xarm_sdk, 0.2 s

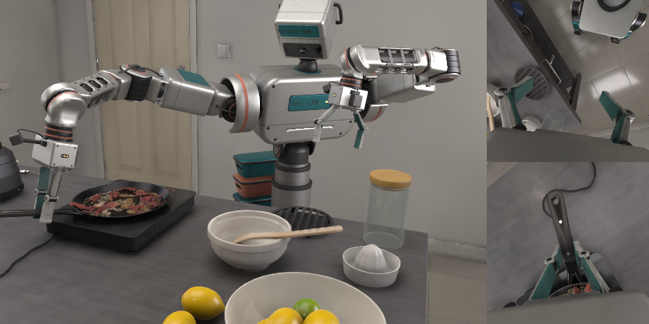R 448 -913 943, 12 -27 -96, -92 -40 0, 26. L 424 -77 1026, 6 -20 -98, 0 98 -20, 144. Camera 1548 -882 1387, -87 38 -29, 40 92 2
right.set_servo_cartesian([448.4, -913.4, 943.2, 180.0, -17.1, -66.3])
right.set_gripper_position(153)
left.set_servo_cartesian([424.3, -77.0, 1026.4, -168.6, 3.2, -179.3])
left.set_gripper_position(850)

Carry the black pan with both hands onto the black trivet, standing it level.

right.set_servo_cartesian([405.2, -927.7, 943.2, 180.0, -17.1, -78.3])
right.set_gripper_position(0)
left.set_servo_cartesian([427.6, -112.4, 1015.4, -161.8, 5.1, -178.8])
